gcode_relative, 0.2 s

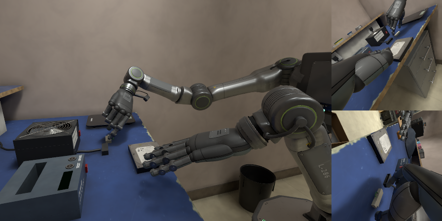R 909 -291 788, 57 0 -82, -1 100 0, 46, tips 18 12 148, 18 99 149, 7 52 89, -12 48 79, -26 47 71. L 722 51 776, 9 -14 -99, -81 57 -16, 53, tips 66 -109 81, 41 -173 112, 7 -187 116, -27 -175 112, -58 -146 99. Camera 920 376 1049, -31 -91 -27, -95 32 2

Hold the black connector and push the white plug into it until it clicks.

T1 G91 G1 X0.0 Y-0.1 Z-3.3 A0.0 B0.0 C0.0 S46.1
